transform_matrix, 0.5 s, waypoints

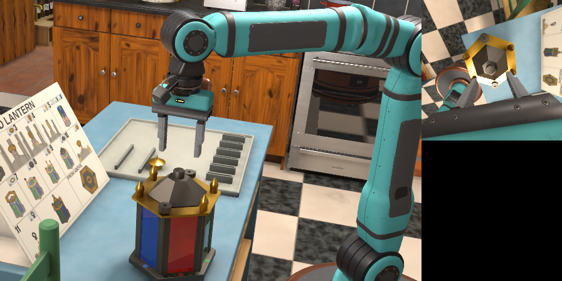R 618 120 276, 0 0 -100, 91 -42 0, 62. Camera 789 1118 731, -21 -89 -39, -98 19 8
matrix: 0.419 0.908 -0.004 0.618 0.908 -0.419 0.002 0.120 0.000 -0.004 -1.000 0.276; gripper: 0.062

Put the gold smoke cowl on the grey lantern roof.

matrix: -0.130 0.991 0.001 0.615 0.991 0.130 0.004 -0.074 0.004 0.001 -1.000 0.219; gripper: 0.064
